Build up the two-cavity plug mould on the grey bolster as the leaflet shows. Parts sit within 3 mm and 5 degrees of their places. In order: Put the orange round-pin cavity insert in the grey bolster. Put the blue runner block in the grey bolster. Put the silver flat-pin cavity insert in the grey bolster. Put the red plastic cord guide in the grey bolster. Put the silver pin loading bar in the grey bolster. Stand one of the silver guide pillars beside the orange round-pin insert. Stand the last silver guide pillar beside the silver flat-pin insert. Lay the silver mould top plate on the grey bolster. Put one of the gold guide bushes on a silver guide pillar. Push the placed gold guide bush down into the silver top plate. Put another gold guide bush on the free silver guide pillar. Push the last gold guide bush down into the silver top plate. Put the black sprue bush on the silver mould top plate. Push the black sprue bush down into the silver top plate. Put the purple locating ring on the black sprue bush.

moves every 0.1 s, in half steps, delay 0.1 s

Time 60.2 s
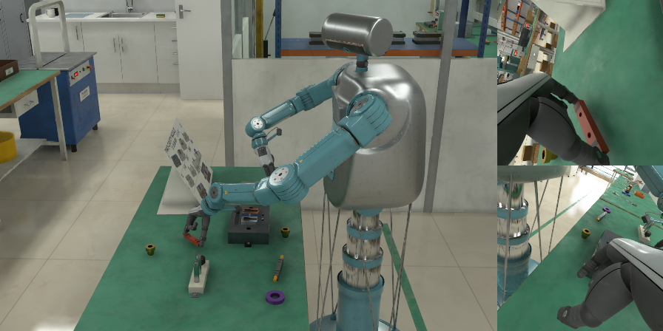C522 R523719758534594499494501400034t515513624i515580626m506543574e562654820 L451737678473594479562500422058t515502625i515402626m506457568e527665624

L582452534500530500500
L589458539500532500500m500500497
L592462540499532498500
L594466541499532498500e505488469
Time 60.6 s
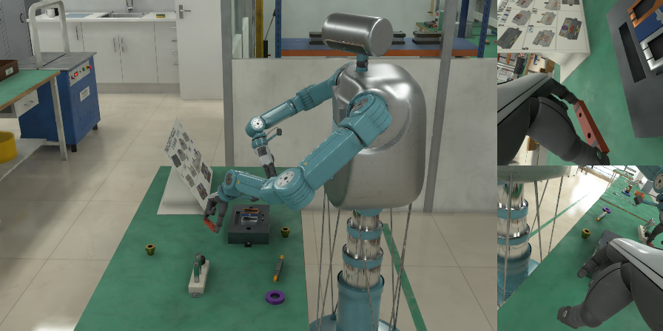C522 R523719758534594499494501400034t515513624i515580626m506543574e562654820 L467727685469594485544500410058t516502625i515403626m507457565e530664613

L596470540499532498500m500499498e505488476
L597474541499532498500e504494484
L595476542500532500500e504498491
L597484541500530500500
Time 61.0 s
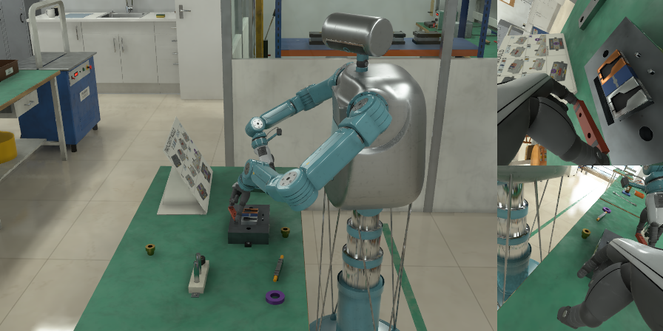C522 R523719758534594499494501400034t515513624i515580626m506543574e562654820 L487720694466594492523500403058t516502625i515403626m507456563e531662608

L597490541501530497500
L591506538501530497500
L572526533500528500500
L547536522500520500500
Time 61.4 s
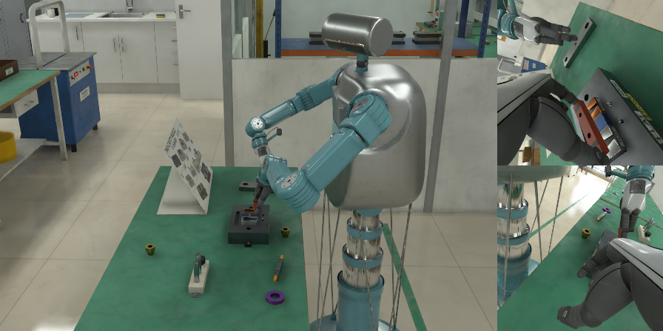C522 R523719758534594499494501400034t515513624i515580626m506543574e562654820 L506720702465594499501500400058t516502625i515403626m507456563e532664608

L521532509
L504520500
hold
hold
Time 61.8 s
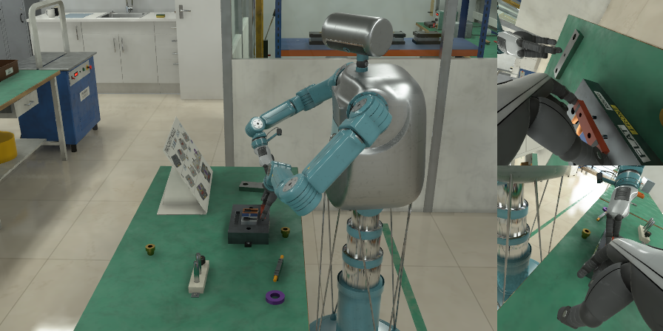C522 R523719758534594499494501400034t515513624i515580626m506543574e562654820 L511725704465594502495500400058t516502625i515403626m507456563e534667609

hold
L499502498500502500500
L498504497
L499506498
L500508500
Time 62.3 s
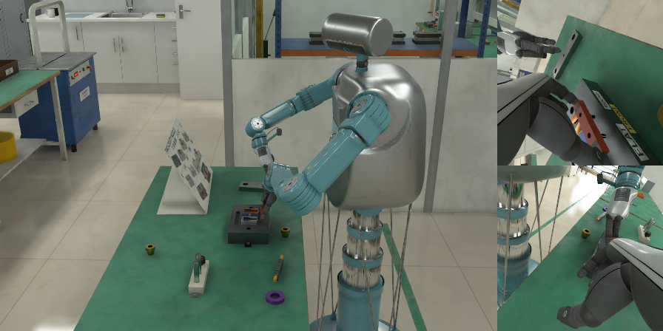C522 R523719758534594499494501400034t515513624i515580626m506543574e562654820 L511726704465594502494500400058t516502625i515403626m507456563e534666609

L500510500
L500510500
L500510500
L500510500
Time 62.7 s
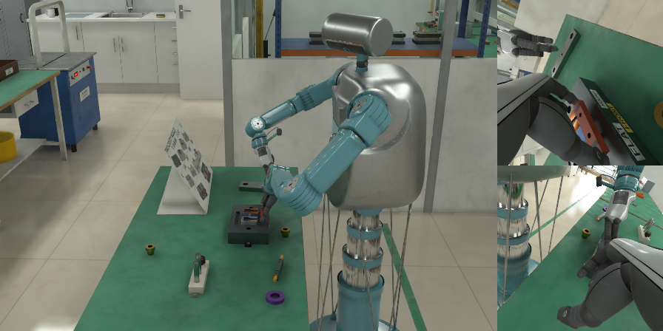C522 R523719758534594499494501400034t515513624i515580626m506543574e562654820 L510728704465594502494500400058t516502625i515403626m507456563e534667609

L500510500
L500508500
hold
L500502500
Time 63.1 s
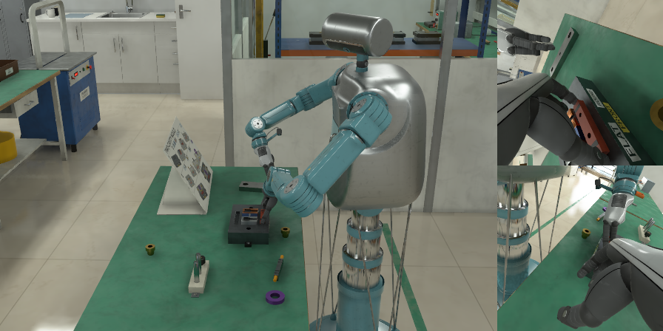C522 R523719758534594499494501400034t515513624i515580626m506543574e562654820 L510730704465594502494500400058t516502625i515403626m507456563e535668610

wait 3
Lt500490501i501509502
L500502500t500499500i500501500
Lt500501500i500499500
Lt500502500i500499500
L500498500t500502500i500499500
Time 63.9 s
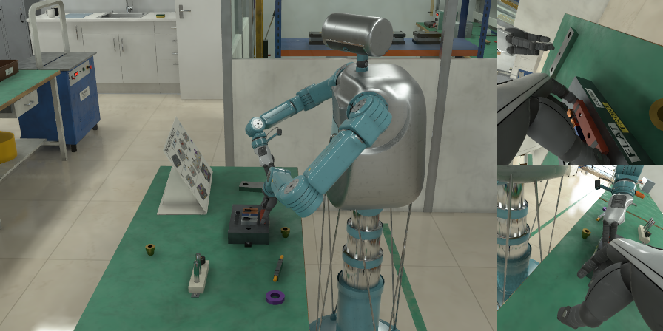C522 R523719758534594499494501400034t515513624i515580626m506543574e562654820 L511730704465594502494500400062t515504624i515400625m507456563e535668610

L500492500t500502500i500499500
L503480501t500506499i500496499m500501504
L504468500m500502507
L502460499m500502507
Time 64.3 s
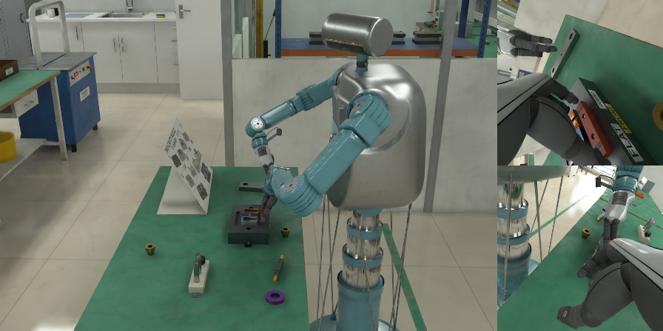C522 R523719758534594499494501400034t515513624i515580626m506543574e562654820 L511727704465594502494500400068t515509624i515397625m507456565e535668609

L499458498m500500506
L498466501i501499500m500499505
L497476502
L498488501
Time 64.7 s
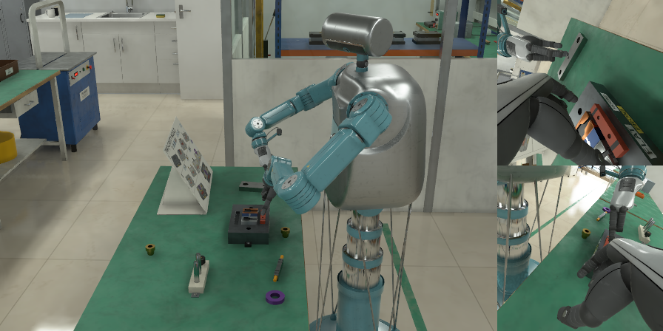C522 R523719758534594499494501400034t515513624i515580626m506543574e562654820 L511720704465594502494500400070t515511623i515395624m507457573e533665608

hold
Lm500500501
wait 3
Li502500500m499499511
Lt500501500i505499500m498485535
Li507499500m499463547
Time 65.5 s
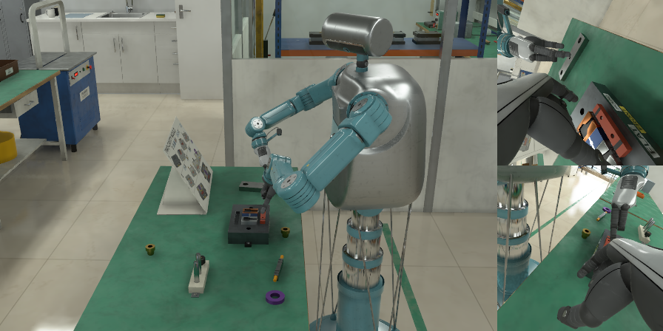C522 R523719758534594499494501400034t515513624i515580626m506543574e562654820 L511719704465594502494500400070t515511623i516395624m506457577e532664608

Li506497500m501443537
Lm502458517
Lm501472501
Lm500488498
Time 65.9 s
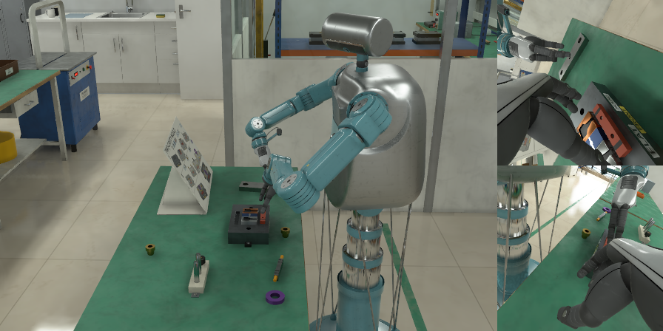C522 R523719758534594499494501400034t515513624i515580626m506543574e562654820 L511719704465594502494500400096t515512623i523395624m506406627e532664608

Lm500493499
hold
L500496491499494498500t500491501i500509501m500506500
L501488474497482495500t500486502i500515502m500512500
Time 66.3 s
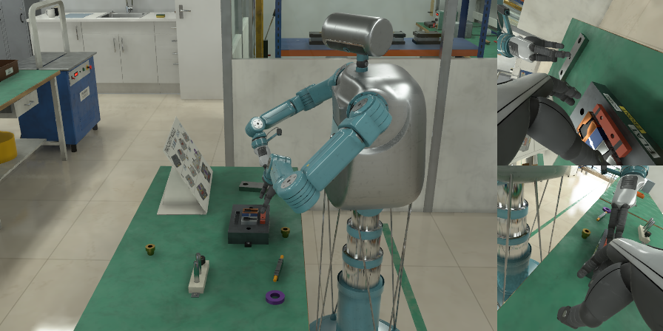C522 R523719758534594499494501400034t515513624i515580626m506543574e562654820 L511719704465594502494500400096t515512623i524394624m506394625e532664608

L503482457498470492500t500485501i500515501m500512500
L505488444497464490500t500488500i500512500m500512500e522496462
L506496437497464490500t500490500i500511500m500512500
L504500438497464490500t500489500i500511500m500512500
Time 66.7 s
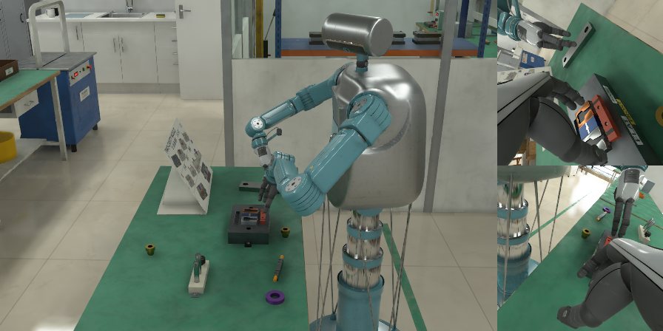C522 R523719758534594499494501400034t515513624i515580626m506543574e562654820 L511716695471595494512498401071t515496625i524412626m506408625e536664603

L506502437497464490500t500488500i500512500m500512500
L506502437500464491500t500490500i500512500m500512500
L506504437500464491500t500491500i500505500m500512500
L504506438500464491500t500492500i500506500m500505500
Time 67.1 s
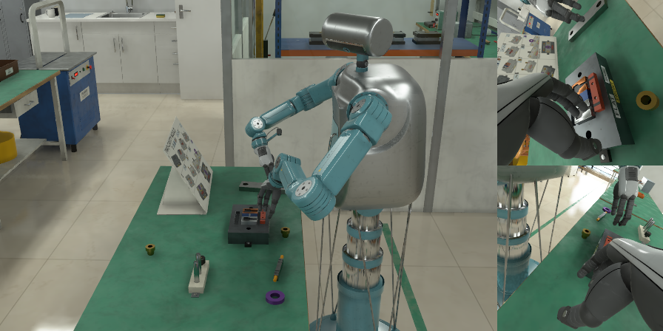C522 R523719758534594499494501400034t515513624i515580626m506543574e562654820 L513716682480597487537495407043t515482625i524426626m506423625e543663594

L504508438500462491500t500497500m500505500
L505508435501462490500i500501500m500501500
L505508435501464490500t500496499i500503499m500504499
L505510435501464490500t500498500i500501500m500501500
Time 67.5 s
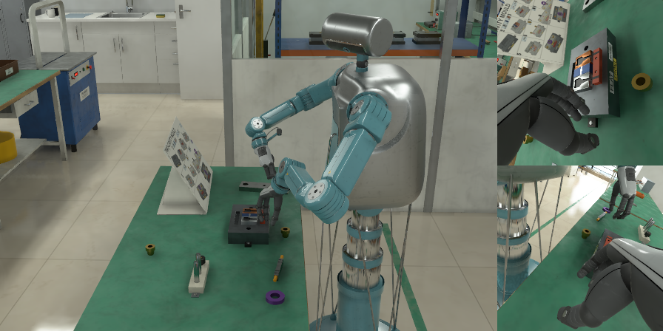C522 R523719758534594499494501400034t515513624i515580626m506543574e562654820 L514718668491598483561492421031t515477625i524431626m506431626e550661587

L506510437503464489500t500496499i500502499m500502499
L505512435504464491500t500499500i500499500m501500500
L505512435504464491500t499500500
L505514435504464491500t500501500
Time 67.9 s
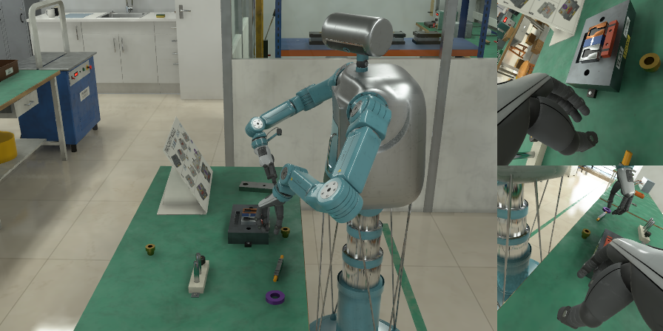C522 R523719758534594499494501400034t515513624i515580626m506543574e562654820 L515720655503599484578488439026t515473624i524433625m506433625e557657579

L507516436505464493500
L506518434505464493500
L507522439507464492500
L506528446508466493500m499500500
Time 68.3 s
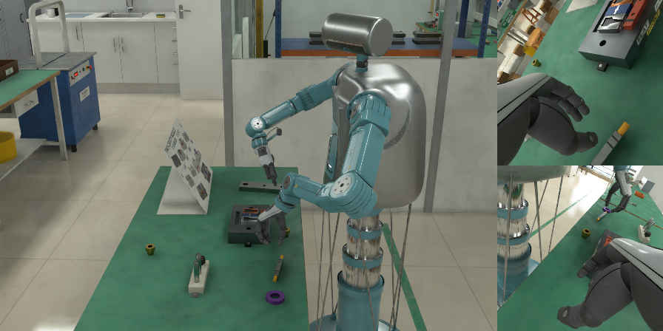C522 R523719758534594499494501400034t515513624i515580626m506543574e562654820 L517723641512599490591485461027t515474624i524432625m507432625e564651573

L506526458504472495500
L503516477502484499500
L501504493
L500500500500500500500
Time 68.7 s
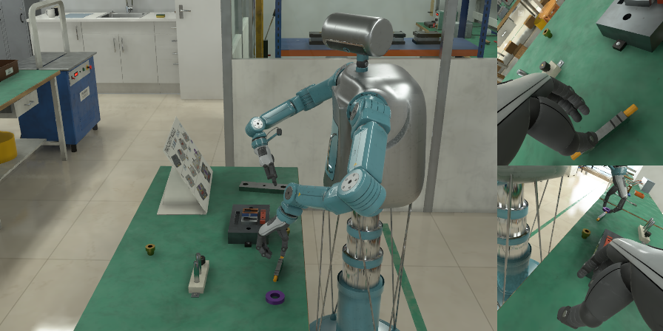C522 R523719758534594499494501400034t515513624i515580626m506543574e562654820 L518728633517599497596483479027t515474624i524432625m506432625e568648571

hold
L500502500e493494499
L504520500e495504503
L508542498
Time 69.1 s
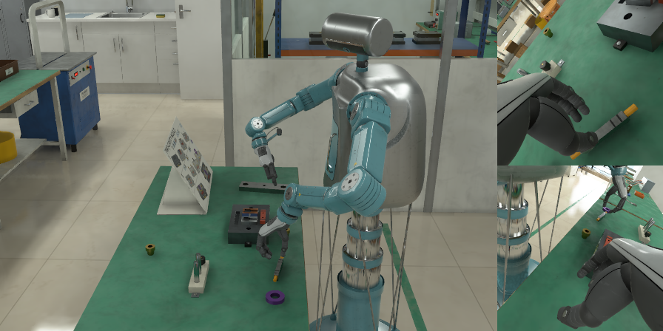C522 R523719758534594499494501400034t515513624i515580626m506543574e562654820 L518728633517599497596483479027t515474624i524432625m506432625e568647571

L512554500
L509548500
L506532499
hold
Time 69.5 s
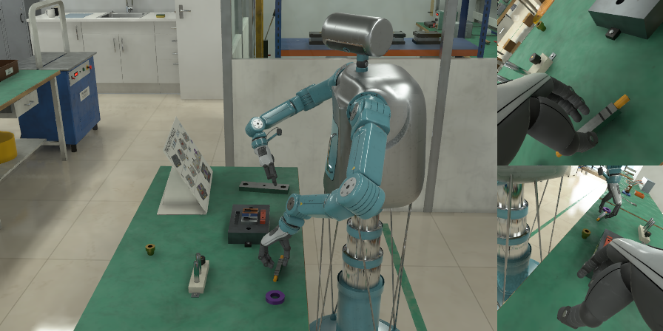C522 R523719758534594499494501400034t515513624i515580626m506543574e562654820 L520737633517598497596483479027t515474624i524432625m506432625e568651573

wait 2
L500500500
Lt500499500i500501500m500501500
Lt500496500i500504500m500504500
hold
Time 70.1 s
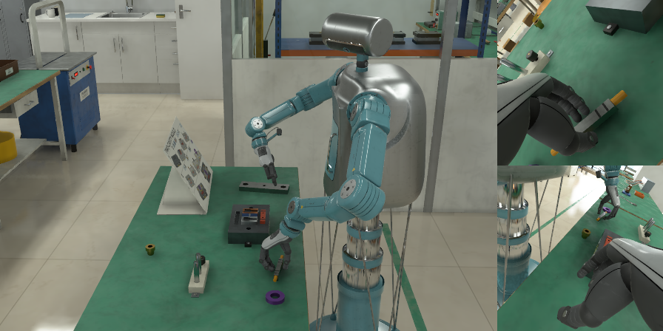C522 R523719758534594499494501400034t515513624i515580626m506543574e562654820 L520739633517599497596483479027t515474624i524432625m506432625e568652573

Lt500496500i500504500m500504500
Lt500497500i500504500m500504500
Lt500497500i500504500m500504500
Lt500497500i500504500m500504500
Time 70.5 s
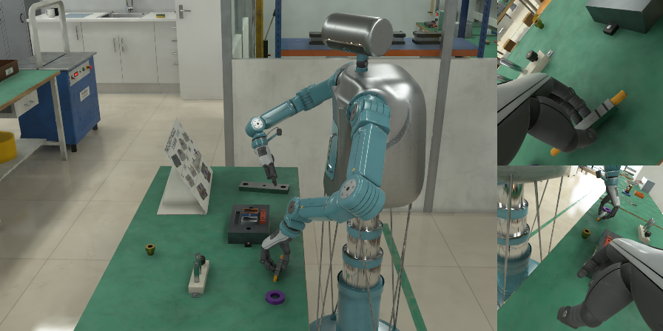C522 R523719758534594499494501400034t515513624i515580626m506543574e562654820 L520739633517599497596483479016t515469624i524438625m506438625e568652573

Lt500497500i500504500m500505500
L500500500499500498500t500499500i500505500m500499500
Lt500495498i499502499m500502498
Lt501487496i499503498m500504497
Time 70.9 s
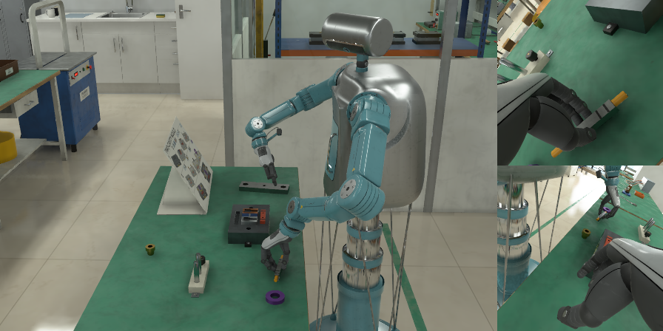C522 R523719758534594499494501400034t515513624i515580626m506543574e562654820 L520739633518598496596482479013t515468625i524441626m506440625e568652573

Lt502481494i499506497m500508497
Lt502484494
L500490500t501485495i499508497
L499478503m499508497
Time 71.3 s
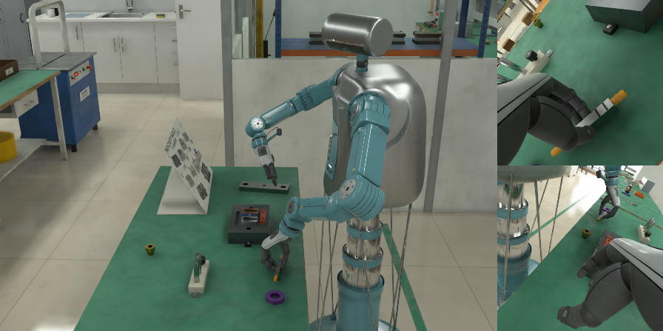C522 R523719758534594499494501400034t515513624i515580626m506543574e562654820 L520739633518598496596482479009t516465623i524441625m507441625e568652573

L488462523m499509496
L476452551502498499500
L464450574503496501500
L459456586503494501500
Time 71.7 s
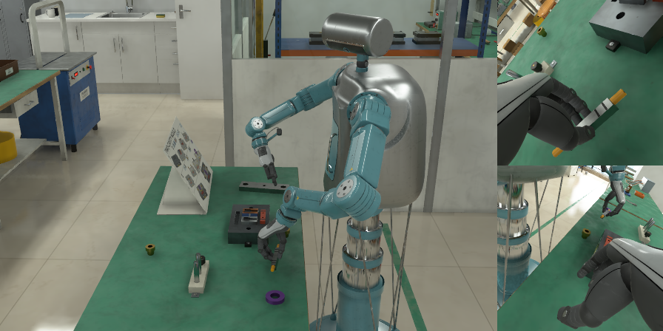C522 R523719758534594499494501400034t515513624i515580626m506543574e562654820 L517731639518598497596482480009t516465624i524441625m506441625e566653574

L457462591502494499500
L457468594502494499500
L457470594500494500500e434544574
L457472594503494501500e435536581
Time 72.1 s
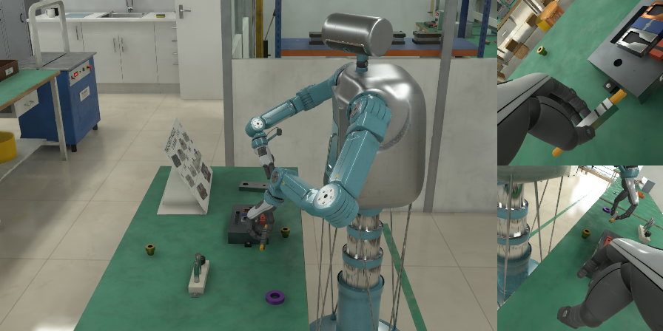C522 R523719758534594499494501400034t515513624i515580626m506543574e562654820 L508724658518598499597482484009t516465624i524441625m506441625e555664586

L455476595503494501500e438530586
L456480596503494501500e441526591
L456482596
L455484595503494501500
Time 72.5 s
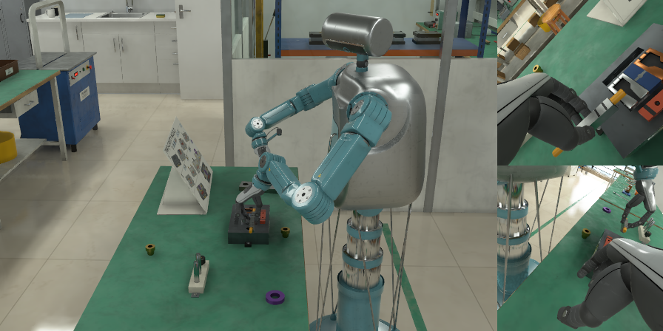C522 R523719758534594499494501400034t515513624i515580626m506543574e562654820 L499719679518598501598482488009t516465624i524441625m506441625e542670603

L455490595503494501500
L456496596503494501500
L462514584
L469532566501496502500
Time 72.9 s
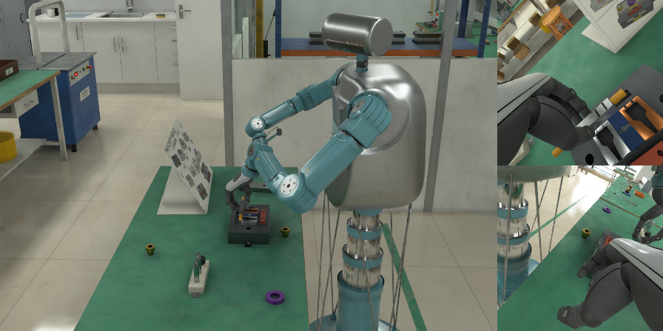C522 R523719758534594499494501400034t515513624i515580626m506543574e562654820 L490718699518598503598482491009t516465624i524441625m506441625e533673624

L482536538501496502500
L494528513
L500516500
hold
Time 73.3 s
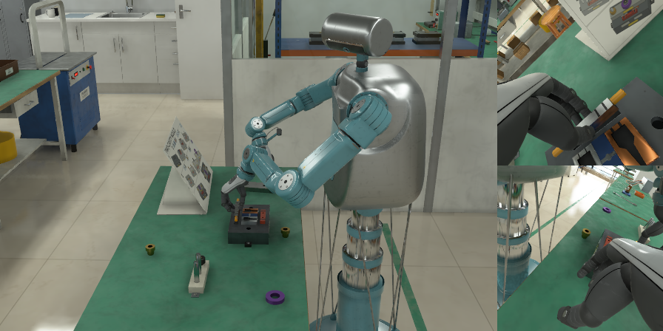C522 R523719758534594499494501400034t515513624i515580626m506543574e562654820 L487724706518598504598482493009t516465624i524441625m506441625e532674635

hold
hold
L501500497498500513500
L501500497497502523500e505502488
L502502499497502518500
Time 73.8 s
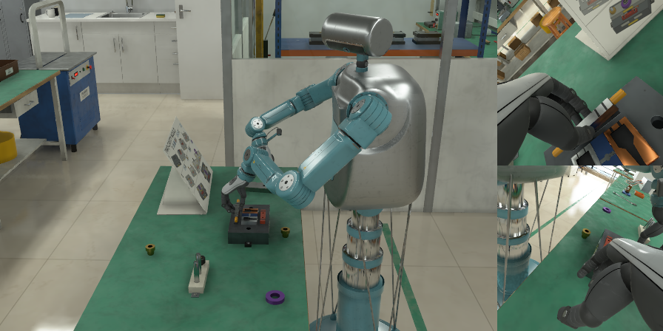C522 R523719758534594499494501400034t515513624i515580626m506543574e562654820 L487725706515599503599486493009t516465624i524441625m506441625e533675634

L500502500
L500506500
L500508500
L500510500
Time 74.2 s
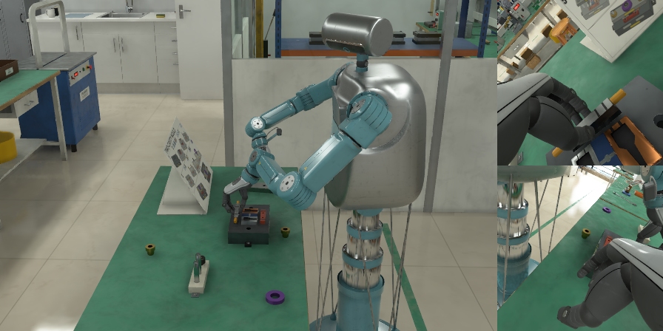C522 R523719758534594499494501400034t515513624i515580626m506543574e562654820 L487726705507600502599493492009t516465624i524441625m506441625e534675633

L500510500
L501506497
L500502496
L501500497496500500500
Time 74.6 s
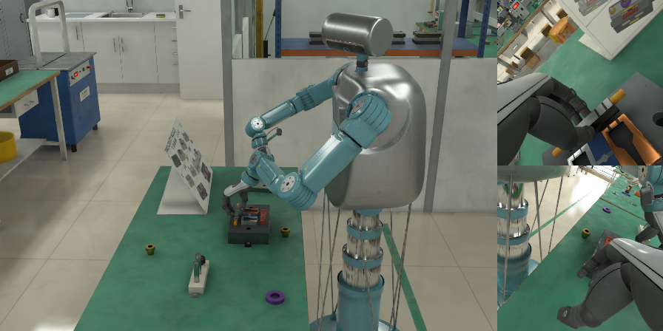C522 R523719758534594499494501400034t515513624i515580626m506543574e562654820 L487728705507600502599493492009t516465624i524441625m506441625e534675633

L501500502493500499500
L499504503493500499500
L501506502494500501500
hold
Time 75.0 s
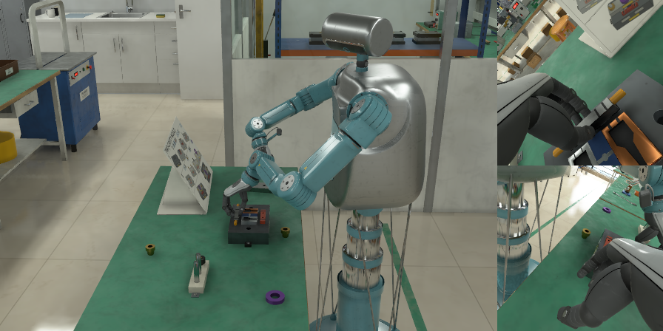C522 R523719758534594499494501400034t515513624i515580626m506543574e562654820 L486728705507600498599493493009t516465624i524441625m506441625e534675635

hold
Lt501489496i498506498m500507496
Lt500496499i499502499m500502499
Lt500501500i500499500m500499500
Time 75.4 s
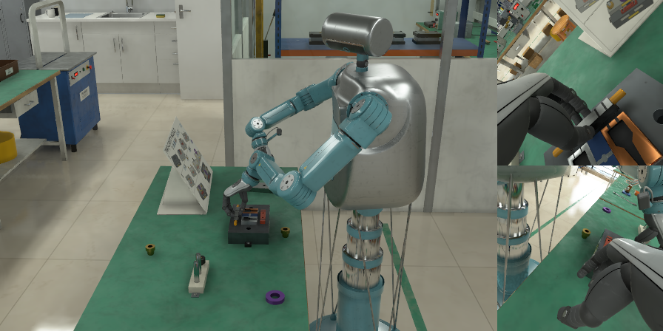C522 R523719758534594499494501400034t515513624i515580626m506543574e562654820 L487729705506600497600493493009t516465623i524441625m506441625e534675636

Lt500502500
L500500500t500503501i500499500m500499500
L500498500t500504500i500499499m500499499
L500484500t500508501i500495500m500494500
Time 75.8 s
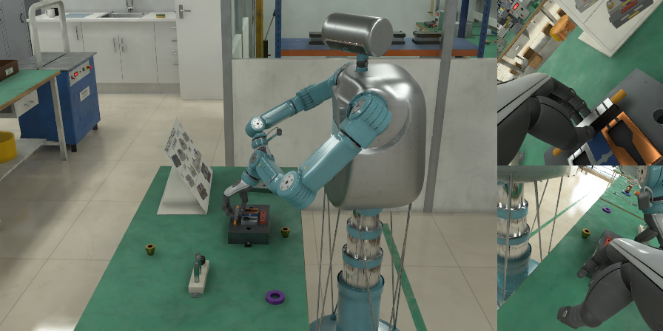C522 R523719758534594499494501400034t515513624i515580626m506543574e562654820 L486729705506600496600493493012t516465623i524438625m506438626e534675636

L500470496502498499500t500512501i500493500m500493500
L494460465509492500500
L486460432517484502500t500504500
L483468406522478502500e520494401
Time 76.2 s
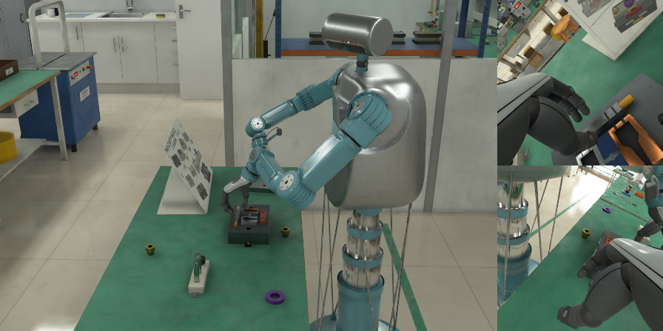C522 R523719759534594499494501400034t515513624i515580626m506543574e562654820 L486723703507600499600493495028t516475624i524432625m506432625e533674632

L485476398524476502500e528492396
L483482394523476503500e540490397
L483484394524478505500e547486402
L482486393524478505500e550480407
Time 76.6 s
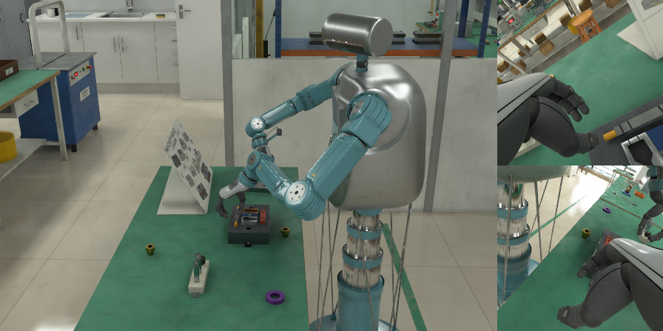C522 R523719758534594499494501400034t515513624i515580626m506543574e562654820 L483718683504599517599495510030t516476624i524431625m506431625e539673611

L484488392525476507500e553476412
L482490393523476508500e556472420
L483492394521476509500e556468429
L483492394522476510500e556466436
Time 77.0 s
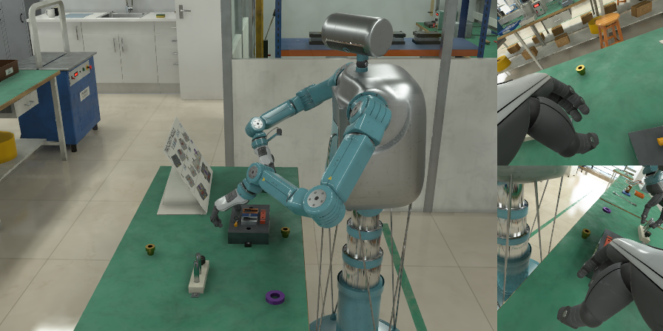C522 R523719758534594499494501400034t515513624i515580626m506543574e562654820 L479715664496595532597496524030t516476624i524431625m506431625e550668593

L483494394522476510500e554464442
L482498393522476510500e550464451
L482498395520476511500e546466460
L482502395520476514500e543470466
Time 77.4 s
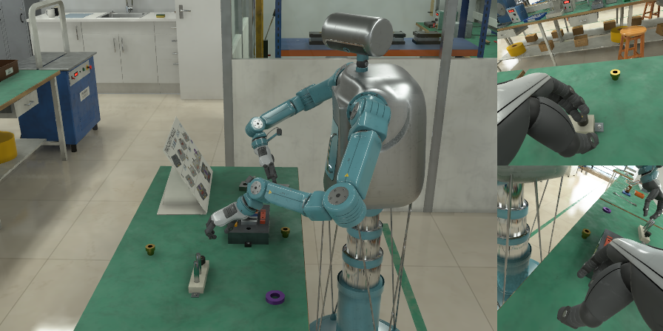C522 R523719758534594499494501400034t515513624i515580626m506543574e562654820 L474713639481587546591497542030t516476624i524431625m506431625e561661580

L480504396520476514500
L478510397520474514500
L476516401518474515500
L475526424515478514500
